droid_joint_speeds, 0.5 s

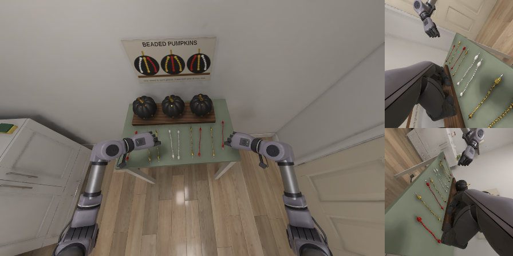R joints 8 28 100 -115 68 90, 511 -218 960, 56 -1 -83, 13 99 8, 11, tips 16 28 109, 23 65 109, 5 44 75, -11 40 66, -27 38 60. L joints 8 28 100 -115 68 90, 512 218 960, 57 1 -82, -13 99 -8, 11, tips 16 -28 109, 23 -65 109, 5 -44 75, -11 -40 66, -27 -38 60. Torso joints 575. Base. Head 0 60. Camera 227 0 1592, 50 0 -87, 0 -100 0

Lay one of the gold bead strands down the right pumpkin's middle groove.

[0.07, -0.22, -0.17, -0.12, -0.04, -0.16, 0.89, 0.000, 0.000, 0.000, 0.000, 0.000, 0.000, 0.000, 0.000, 0.000, 0.000, 0.000, 0.000, 0.000, 0.000, 0.000, 0.10, -0.19, -0.11, -0.19, 0.23, 0.15, 0.89, 0.000, 0.000, 0.000, 0.000, 0.000, 0.000, 0.000, 0.000, 0.000, 0.000, 0.000, 0.000, 0.000, 0.000, 0.000, 0.000, 0.000, 0.000, 0.000, 0.00, 0.00]
